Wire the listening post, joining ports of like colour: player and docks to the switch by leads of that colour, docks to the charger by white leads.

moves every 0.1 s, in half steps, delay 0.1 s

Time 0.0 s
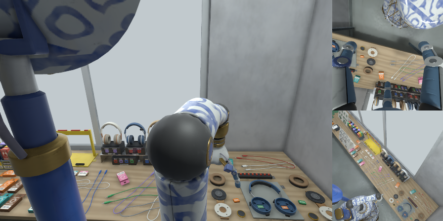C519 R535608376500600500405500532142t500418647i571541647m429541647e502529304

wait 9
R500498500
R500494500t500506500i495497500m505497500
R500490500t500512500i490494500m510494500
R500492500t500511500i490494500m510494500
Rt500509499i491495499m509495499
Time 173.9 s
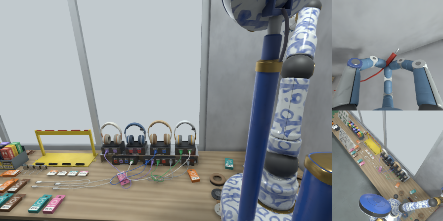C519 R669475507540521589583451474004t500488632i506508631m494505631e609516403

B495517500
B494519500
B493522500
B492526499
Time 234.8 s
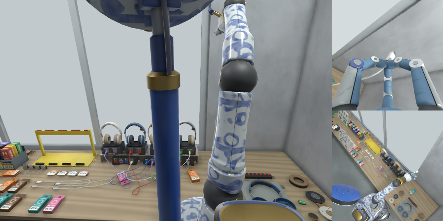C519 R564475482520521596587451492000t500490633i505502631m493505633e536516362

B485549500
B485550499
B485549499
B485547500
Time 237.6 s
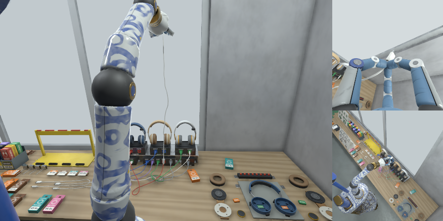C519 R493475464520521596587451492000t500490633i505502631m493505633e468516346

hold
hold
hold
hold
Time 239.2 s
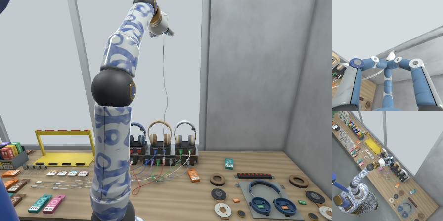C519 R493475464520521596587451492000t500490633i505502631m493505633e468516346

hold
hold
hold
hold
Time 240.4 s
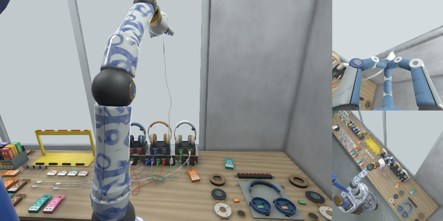C519 R493475464520521596587451492000t500490633i505502631m493505633e468516346

hold
hold
hold
hold
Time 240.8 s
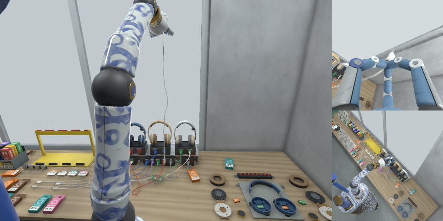C519 R493475464520521596587451492000t500490633i505502631m493505633e468516346

hold
hold
hold
hold
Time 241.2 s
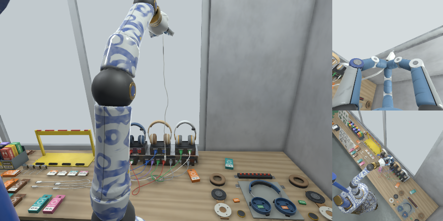C519 R493475464520521596587451492000t500490633i505502631m493505633e468516346

hold
hold
hold
hold
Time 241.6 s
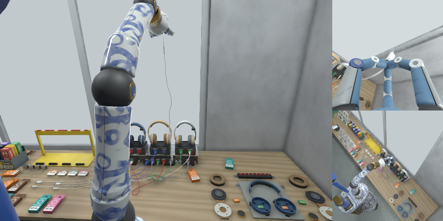C519 R493475464520521596587451492000t500490633i505502631m493505633e468516346

hold
hold
hold
hold
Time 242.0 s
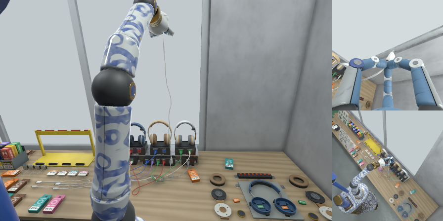C519 R493475464520521596587451492000t500490633i505502631m493505633e468516346

hold
hold
hold
hold
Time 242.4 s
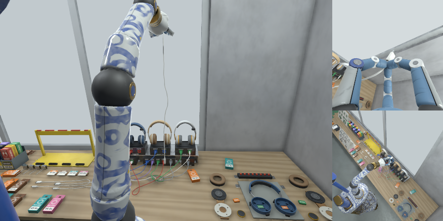C519 R493475464520521596587451492000t500490633i505502631m493505633e468516346

hold
hold
hold
hold
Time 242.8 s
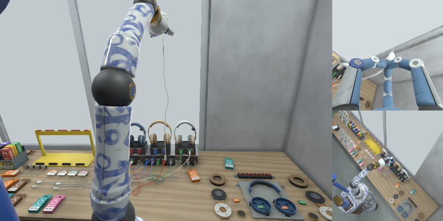C519 R493475464520521596587451492000t500490633i505502631m493505633e468516346

hold
hold
hold
hold
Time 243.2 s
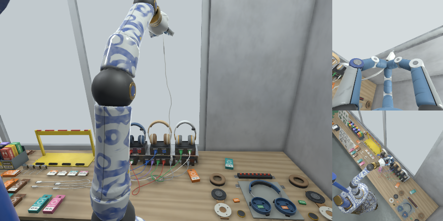C519 R493475464520521596587451492000t500490633i505502631m493505633e468516346

hold
hold
hold
hold
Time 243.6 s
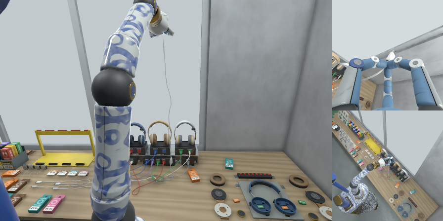C519 R493475464520521596587451492000t500490633i505502631m493505633e468516346

hold
hold
hold
hold
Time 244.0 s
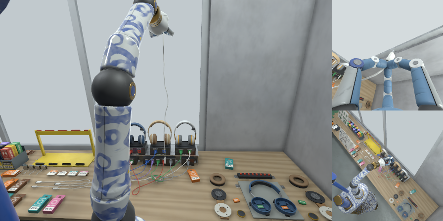C519 R493475464520521596587451492000t500490633i505502631m493505633e468516346

hold
hold
hold
hold
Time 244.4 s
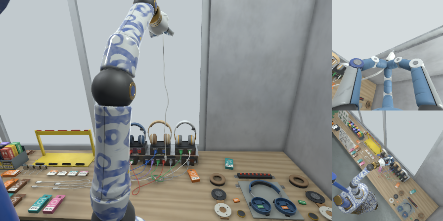C519 R493475464520521596587451492000t500490633i505502631m493505633e468516346

R500500500
R498500502e492500503
Re488500503
R496500500
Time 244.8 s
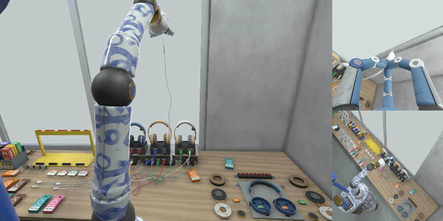C519 R493475465520520596587452492000t500490633i505502631m493505633e466516346

hold
R513506485502502498500
R527514468504504498500
R540522448508506497500
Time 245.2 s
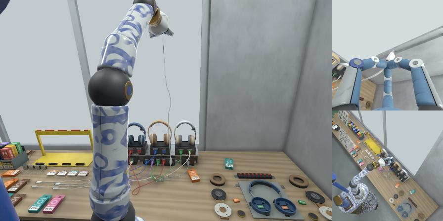C519 R494475464520520596587451492000t500490633i505502631m493505633e465515344

R545528442512506497500e452496432
R549538440514508497500
R547542442516510497500i496498498
R546550446516512495500t500505497i496498497m506496495
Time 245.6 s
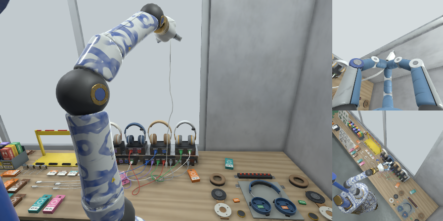C519 R503481453525512596585450484000t500490633i505502631m493505633e455514331

R540556450516512495500t500504498i497499498m505496496
R533560459514510495500
R524562470512508495500
R516562479510508495500
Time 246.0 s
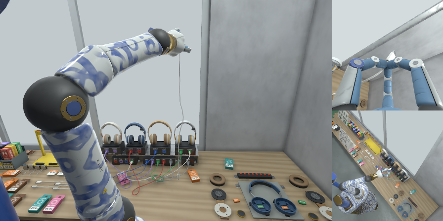C519 R512491442532499595582450471000t500490633i505503631m493505633e452516317

R511560487506506496500
R507560493504504498500t500504497i496498497m506496495
R496564498502504498500t500505497i495498497
R476574498498502500500i496498497
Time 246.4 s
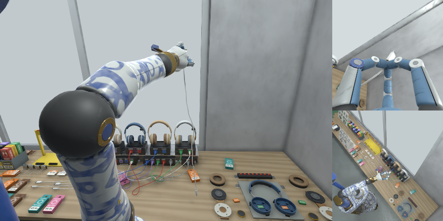C519 R515504438536492593579450465000t500491633i505503631m493505633e470520304

R453580496490500503500t500504497i496498498m505496496
R437584491483500507500
R427584490477500510500t500505497i495498497m506496495
R419584491473498512500m507495495
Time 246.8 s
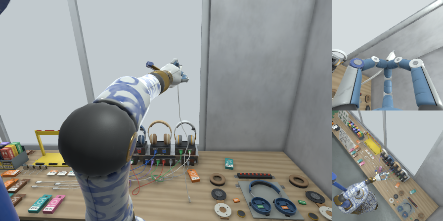C519 R508520437537498593580450467000t500491633i505503632m493505633e474522299

R419582493469498513500i494497496e424496498
R417580495467498515500e486500497
R413580495465496515500t500506496m507495494
R413580495461496515500
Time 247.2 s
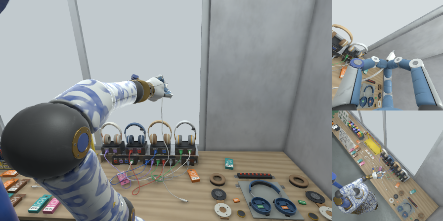C519 R488540435536523591585451479000t500491633i505503632m493505633e463522298

R411580495459498515500
R409580498457498516500
R411578497457498516500
R414578501455498518500
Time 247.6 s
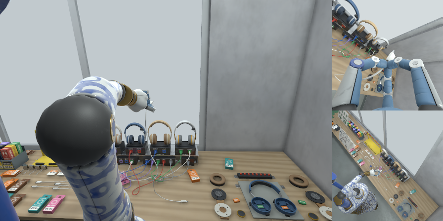C519 R470557434531551580590456493000t500491633i505503632m493505633e469519307

R414578503455498518500
R416578507455498518500
R418580509457498516500
R421582513465496513500
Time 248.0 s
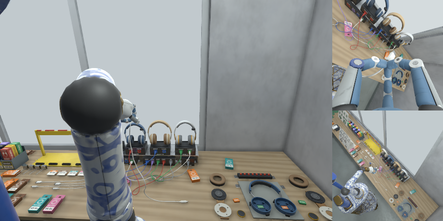C519 R454572434523574563594466505000t500491633i505503632m493505633e467516319

R421586515479494508500
R423588516498492500500
R425590518510490495500
R432590524516490495500
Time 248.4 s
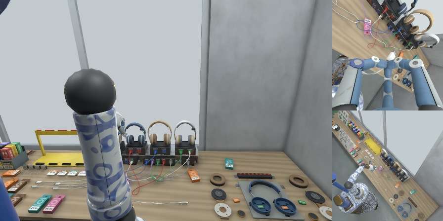C519 R438590436518584551595472513000t500491633i505503632m493505633e459514334

R436594529518490495500
R439596535518490495500
R443594541518490495500
R450596548516488495500
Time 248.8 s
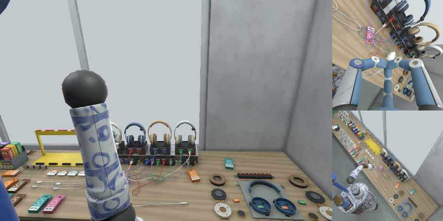C519 R423612444518576562592465516000t500491633i505503632m493505633e445518353

R456596554516488497500
R467594561516490497500
R476588568516492497500
R484586578514490497500
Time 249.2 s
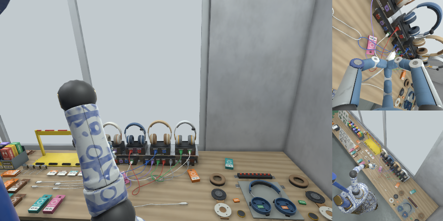C519 R415629454517570569590461518000t500491633i505503632m493505633e434525366

R493584583514490497500
R501582586512492499500
R507582586510494499500
R511582583510494499500
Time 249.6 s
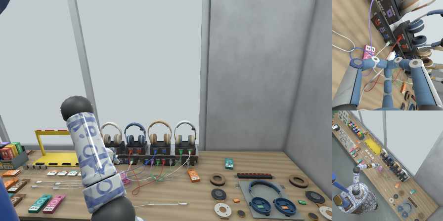C519 R413647471515564575588457519000t500491633i505503632m493505633e424541382

R512586577508494499500
R510590569
R509590559
R506582550
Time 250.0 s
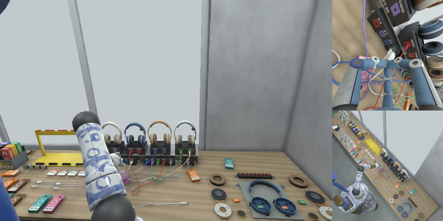C519 R415665487514560578587455519000t500491633i505503632m493505633e421560397

R505564542
R505546534
R502528526
R501512514t500505497i495498497m506495495
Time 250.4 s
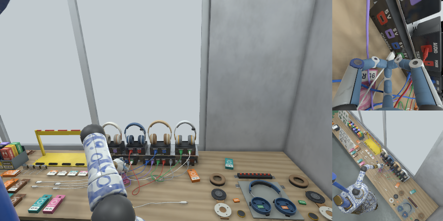C519 R416680496514560578587455519000t500491633i505503632m493505633e421575404

Rt500504497i496498498m505496496
hold
hold
hold
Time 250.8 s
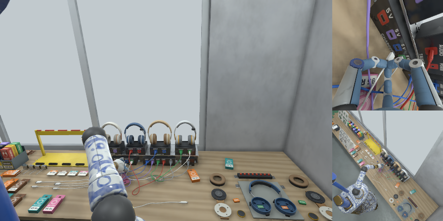C519 R416681498514560579587455519000t500491633i505503632m493505633e422577405

hold
hold
R502498502
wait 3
R499500508504498496500
R497498514507498493500
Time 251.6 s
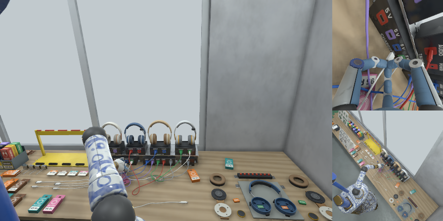C519 R416681498514560579587455519000t500491633i505503632m493505633e422577405

R497498516507498493500
R497498514506498496500
R499502512
R503504508
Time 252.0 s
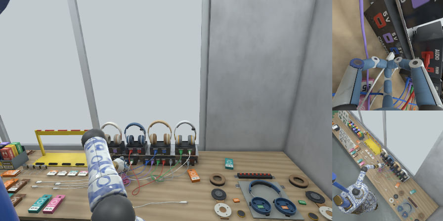C519 R416681501515556581585451518000t500491633i505503632m493505633e420580405

R507504507
R507504507
R503502508
R501500508t500505497i495498497m507496495
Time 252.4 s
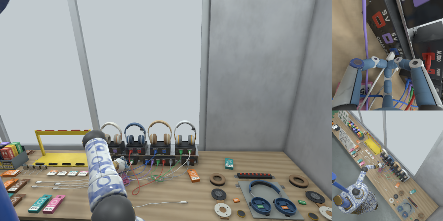C519 R417682502515556582585451518000t500491633i505503632m492505633e421582406

Rt500506496i495497496m507495494
R501498506m508495494
hold
R501498506502500500500
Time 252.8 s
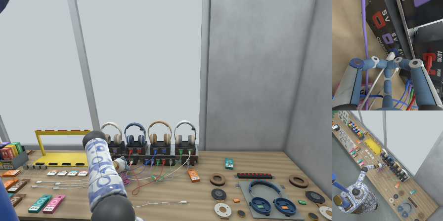C519 R416682503515556582585451518000t500490633i505502631m492505633e421582406

hold
hold
R501498506t500508495i492496494m510494492
R501496510t500512491i486493488m516490486
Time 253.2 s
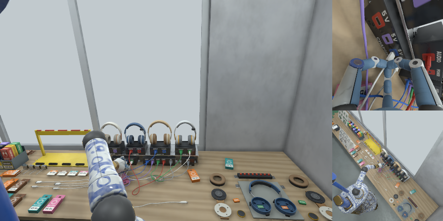C519 R416681503515555582585450518000t500490633i505502632m492505633e421582406

R501496512t500517487i481490482m521487479
R501498516t500517486i481489481
R502500518m522487478
R503500518
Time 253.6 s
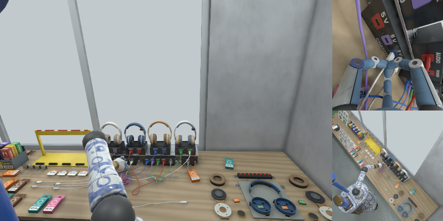C519 R416681504515555582585451518000t500491633i505502631m492505633e421583406

R503500518
R504500520
hold
hold
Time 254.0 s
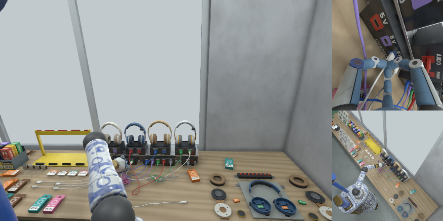C519 R416681504515556582585451518000t500491633i505503631m492505633e421583406

R503498516
R503498510
R502498506
R502498502
R502498500
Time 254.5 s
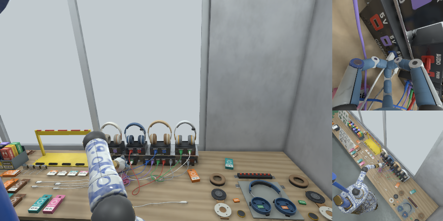C519 R416681504515556582585451518000t500491633i505502631m492505633e421583406

hold
hold
R502498498
R502498496
R501500494
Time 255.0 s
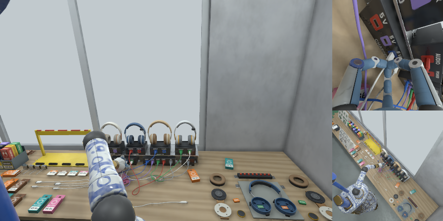C519 R416681504515555582585450518000t500491633i505502631m492505633e421582406

hold
R500500496
hold
hold
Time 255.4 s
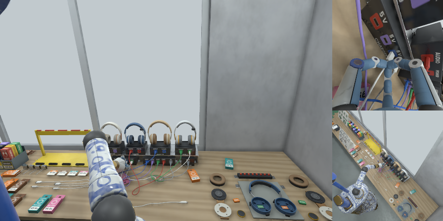C519 R417681504515555582585450518000t500491633i505502632m493505633e421582406

hold
hold
Rt500513490i484491485m518489484
Rt500511493i487493489m514491488
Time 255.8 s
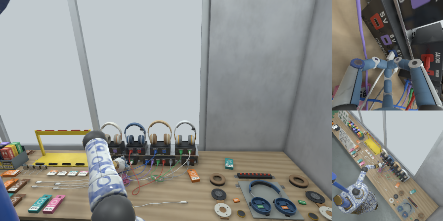C519 R416681503515555582585450518000t500492632i505502632m494504632e421582406

R500494496t500509493i489494490m512492489
R501482488t500502496i497499495m505496494
R506464475500502500500t500493499i507504499m495502498
R515440459498504500500t500490500i511507501m490505500
R526422452496512500500
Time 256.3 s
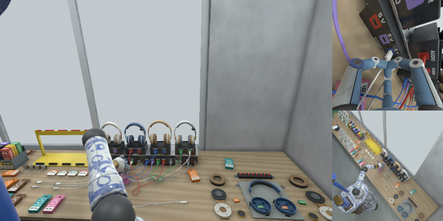C519 R417678501515555582585450517000t500490631i506503630m493504631e421578405

R542410444492524503500
R557406439488538505500
R571410434487548507500
R578424429485554509500
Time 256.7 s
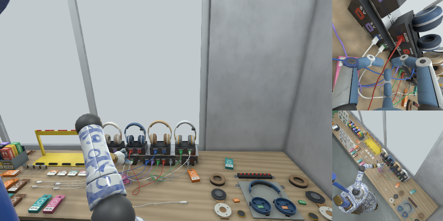C519 R425660490526559576588453507020t500482632i516509633m484509632e422558396

R588438424483560511500
R594456424483562513500
R598474424485564513500
R598490422487564515500
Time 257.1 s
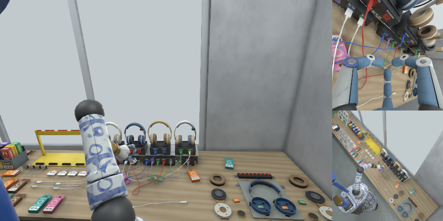C519 R443648474546569555589460477021t500482632i516509633m484509632e431544389

R598502422488564519500
R602512421490566521500
R602522423494564521500
R602534421496560518500
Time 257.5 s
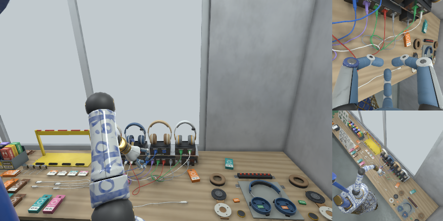C519 R463648457554580526575467443021t500482632i516509633m484509632e442538388

R600542421498556518500
R596552426499550516500e545506514
R590560430499542514500e540514521
R581564437501532510500
